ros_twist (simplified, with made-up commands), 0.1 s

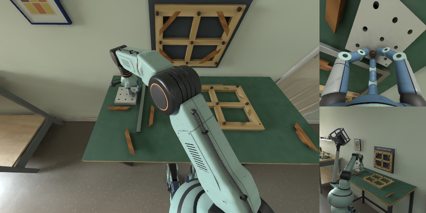R 501 389 37, 0 0 -100, 100 0 0, 22, tips 0 -19 146, 17 10 147, -16 10 147. Base. Camera 49 211 560, 55 1 -83, 1 -100 0

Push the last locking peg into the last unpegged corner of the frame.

twist: {linear: {x: 0.000, y: 0.000, z: 0.000}, angular: {x: 0.00, y: 0.00, z: 0.00}}
gripper: {position: 0.012}
thumb: {thumb_x: 0.000, thumb_y: 0.018, thumb_z: -0.007}
index: {index_x: 0.000, index_y: 0.000, index_z: 0.000}
middle: {middle_x: 0.000, middle_y: 0.000, middle_z: 0.000}
cmd_vel: {linear: {x: 0.000, y: 0.000}, angular: {z: 0.00}}
